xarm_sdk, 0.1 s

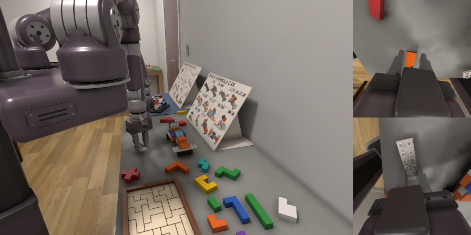R 295 14 40, -1 -1 -100, 98 -20 -1, 31. L 477 195 43, 0 0 -100, -70 -71 0, 45. Base. Camera -134 -589 447, 68 63 -37, 67 -74 -3
right.set_servo_cartesian([295.0, 14.1, 39.7, -179.7, 0.4, 78.2])
right.set_gripper_position(278)
left.set_servo_cartesian([477.2, 195.1, 42.6, 179.9, 0.3, -44.6])
left.set_gripper_position(404)
base.move(0.0, 0.0, 0.0)

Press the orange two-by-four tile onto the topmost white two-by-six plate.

right.set_servo_cartesian([304.5, 13.8, 86.6, -179.7, 0.4, 86.0])
right.set_gripper_position(0)
left.set_servo_cartesian([477.1, 195.0, 42.8, 179.9, 0.3, -44.6])
